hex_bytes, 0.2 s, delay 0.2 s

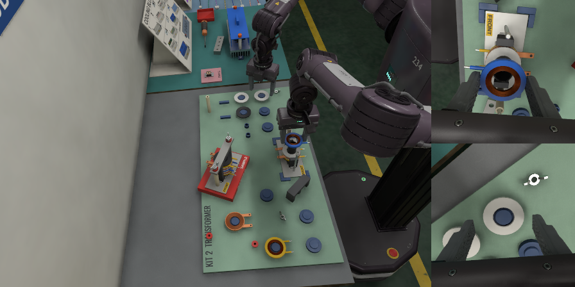R 108 823 889, 0 100 0, 89 0 -46, 73. L 177 762 593, 0 100 0, -100 0 -5, 57. Base. Camera 1659, -7 79 61, 100 9 0

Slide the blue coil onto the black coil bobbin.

7FC80A8058008008005738048047FF800800800908800800800
